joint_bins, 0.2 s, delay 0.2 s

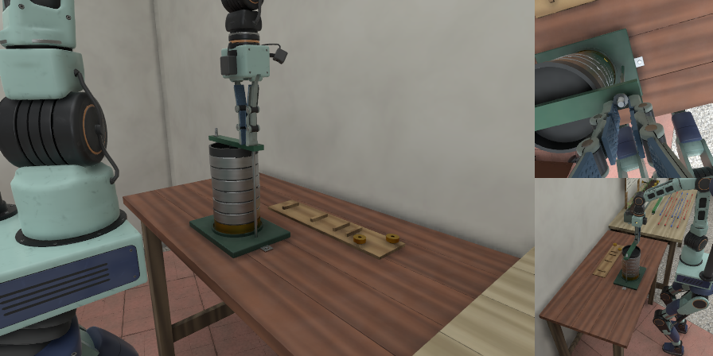R joints -57 0 -50 117 0 62 7, 389 40 264, 0 0 -100, -1 -100 0, 14. Torso joints 320. Base. Camera -24 -561 373, 59 76 -27, 79 -62 -2

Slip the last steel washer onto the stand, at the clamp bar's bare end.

128 128 128 128 128 128 128 60 128 128 128 128
